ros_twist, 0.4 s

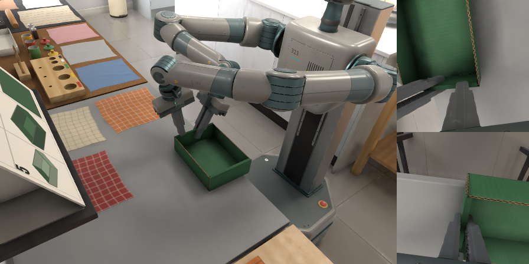R 540 -114 823, 44 -4 -90, 9 100 0, 9. L 603 -122 859, -21 2 -98, 97 -10 -21, 0. Base. Camera 1087 564 1549, -49 -60 -64, -79 61 4

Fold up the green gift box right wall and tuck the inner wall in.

right_twist: {linear: {x: -0.001, y: 0.000, z: 0.003}, angular: {x: 0.00, y: 0.00, z: 0.00}}
right_gripper: {position: 0.008}
left_twist: {linear: {x: 0.012, y: 0.087, z: 0.093}, angular: {x: -0.01, y: -0.08, z: 0.00}}
left_gripper: {position: 0.015}
cmd_vel: {linear: {x: 0.000, y: 0.000}, angular: {z: 0.000}}
